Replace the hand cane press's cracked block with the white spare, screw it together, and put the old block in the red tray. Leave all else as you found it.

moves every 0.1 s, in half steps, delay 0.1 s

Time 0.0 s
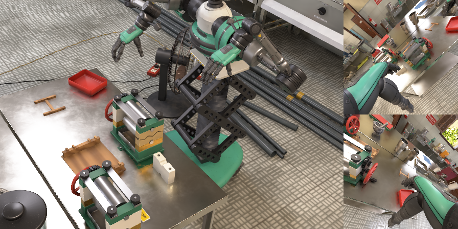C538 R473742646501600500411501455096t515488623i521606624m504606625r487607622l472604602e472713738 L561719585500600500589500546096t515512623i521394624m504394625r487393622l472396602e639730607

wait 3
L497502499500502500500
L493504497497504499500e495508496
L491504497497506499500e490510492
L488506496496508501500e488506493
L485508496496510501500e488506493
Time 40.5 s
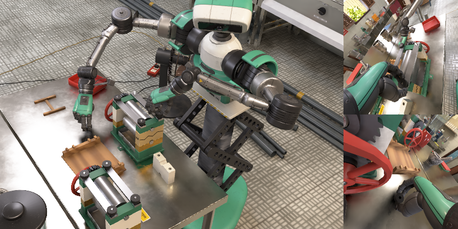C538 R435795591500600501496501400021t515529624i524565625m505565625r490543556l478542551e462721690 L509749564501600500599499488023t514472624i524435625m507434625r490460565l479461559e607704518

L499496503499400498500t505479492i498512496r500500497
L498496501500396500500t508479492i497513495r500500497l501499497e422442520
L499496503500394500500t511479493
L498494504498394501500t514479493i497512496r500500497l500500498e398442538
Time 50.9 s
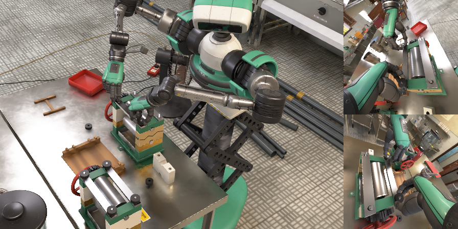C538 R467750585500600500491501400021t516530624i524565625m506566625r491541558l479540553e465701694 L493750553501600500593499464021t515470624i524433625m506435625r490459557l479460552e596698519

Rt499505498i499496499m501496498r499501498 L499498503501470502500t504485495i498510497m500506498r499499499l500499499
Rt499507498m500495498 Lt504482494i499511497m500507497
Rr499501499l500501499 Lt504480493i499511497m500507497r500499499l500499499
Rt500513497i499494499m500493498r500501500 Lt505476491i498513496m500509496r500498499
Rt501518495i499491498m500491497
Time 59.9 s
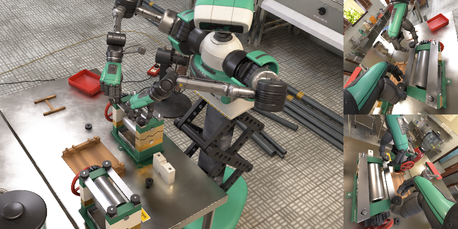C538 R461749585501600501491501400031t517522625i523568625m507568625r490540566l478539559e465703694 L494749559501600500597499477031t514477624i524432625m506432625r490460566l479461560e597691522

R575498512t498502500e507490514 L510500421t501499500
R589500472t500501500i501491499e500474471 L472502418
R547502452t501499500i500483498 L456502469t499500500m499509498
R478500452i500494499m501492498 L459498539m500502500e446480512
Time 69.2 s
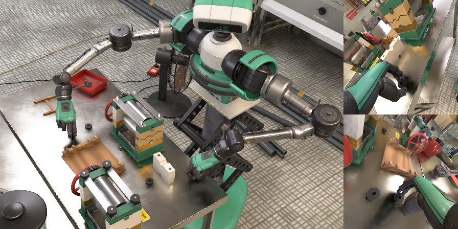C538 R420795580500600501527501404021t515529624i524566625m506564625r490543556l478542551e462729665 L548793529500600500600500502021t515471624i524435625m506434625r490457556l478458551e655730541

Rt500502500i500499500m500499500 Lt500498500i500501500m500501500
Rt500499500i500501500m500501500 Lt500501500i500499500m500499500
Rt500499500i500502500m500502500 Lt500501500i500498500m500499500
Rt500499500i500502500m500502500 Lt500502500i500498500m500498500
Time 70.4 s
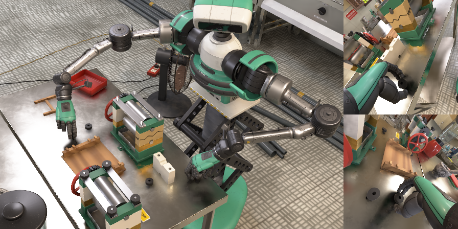C538 R420794580500600501527501404034t515522624i524572626m506572626r490540563l478540557e462729665 L548792529500600500600500502035t515478624i523429626m506428625r490459563l478460557e655730541

R500474500r500500502l500500502 L498448501l501500501
R500480500r500500502 L498444501r500500502l501500501
R500488500 L500452500r500501501
Rl501499501 L500466500l500501501
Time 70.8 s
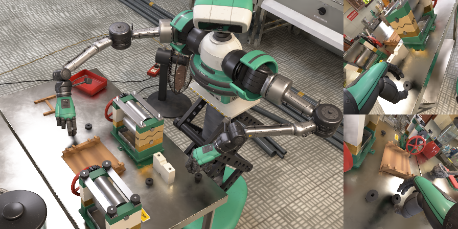C538 R420790580500600501526500404034t515522624i524572626m507572626r490540566l478540559e462727666 L548782529500600499600500502035t515478624i523429626m506428625r490459566l479460558e656730542

hold
L500494500
hold
hold
L500500500t500501500i500498500
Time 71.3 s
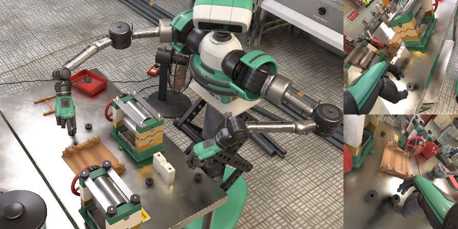C538 R420790580500600501527501404034t515522624i524572626m507572626r490540566l479539560e462727666 L548779529500600500600500502035t515478624i523428626m506428625r490460566l478461559e656730542

Lt500512502i501485500m500492501r500500504l501500501
Lt497532498i500465494m499479499r499494523l501501511
Lt498545490i498455487m499461493r496464546l498487536
Lt498542483i497461484m498456486r496424537l493447542
Lt502528483i498476486m498464484r498419512l487418513
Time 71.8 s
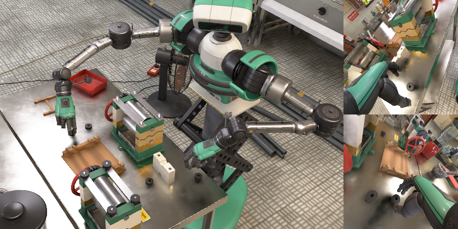C538 R420790580500600501527501404034t515522624i524572626m507572626r490540566l479539560e462727666 L548779529500600500600500502096t513523617i522381614m505389619r486423614l476445599e656730542

Lr502449492l493434490
Li500496497l499469482
Lr501493496l501490490
R506492501500504500500t500501500i500499500m500499500 Ll500495494
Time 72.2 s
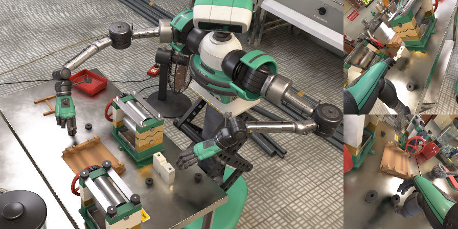C538 R420790580500600501527501404034t515522624i524572626m507572626r490540566l479539560e462727666 L548779529500600500600500502096t515537606i521370607m504370608r488373606l470379589e656730542

R517476501500510500500t501506499i499496499m500496499r500500499l500500499
R530454502500518500500t500501500i500499500m500499500r499500500l500501500
R546434501500526500500t501506499i500497500m500497499r500500499l500500499e495448558
R558418500500532500500t500499500i500500501m499500500r500500501l500500501e500434562
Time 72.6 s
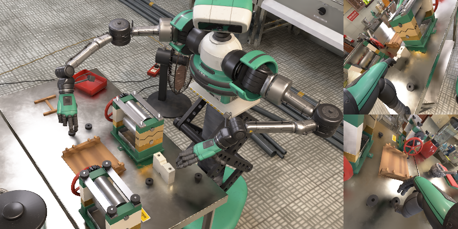C538 R424784580500600501518501402029t515525624i524570625m507569625r490540566l479539559e461721674 L548779529500600500600500502096t515536606i521370607m504370608r488369605l469375583e656730542

R566410502500536500500i500499500e505428554
R568406501500538500500e510428544
R569404500499540498500
R569406500501540497500m501500500r500500499
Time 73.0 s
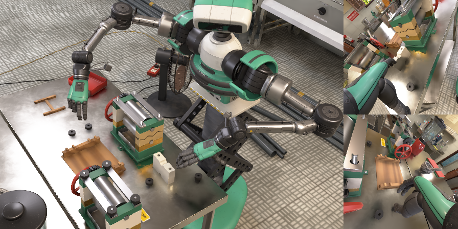C538 R437765580499600501492500400029t515525624i524568625m506569625r490540567l479539560e462706684 L548779529500600500600500502096t515536606i521370607m504370608r488369605l469375583e656730542

R568406501501540497500
R570408501502540499500e523434509
R577414500500540500500e525434505
R588432499500542500500e526436492
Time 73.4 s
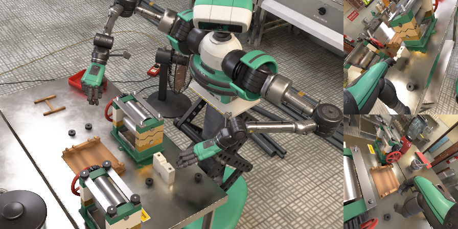C538 R453744580500600500461500408029t515525624i524568625m507569625r490540566l479539560e467693687 L548779529500600500600500502096t515536606i521370607m504370608r488369605l469375583e656730542

R603458499501544497500e527442482 Le501506504
R610482499501544497500e528442470
R613502500502542499500
R613512500500540500500
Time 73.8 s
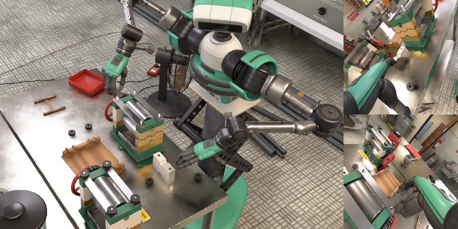C538 R472738580500600500438500421029t515525624i524568625m507569625r490540566l479539560e472681682 L548779529500600499600500502096t515536606i521370607m504370608r488369605l469375583e656730542

R614522499500538500500
R598532500501532497500e534460432
R562552500501522497500
R526562500
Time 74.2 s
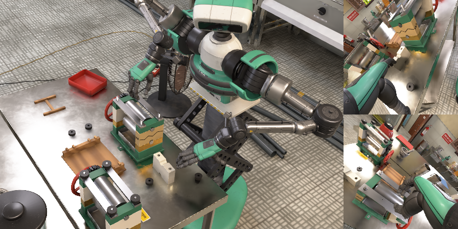C538 R494744579500600501421500439029t515525624i524568625m507569625r490540566l479539560e478674669 L548779529500600499600500502096t515536606i521370607m504370608r488369605l469375583e656730542

R506556501
R498536501
R500516500
Ri500501500
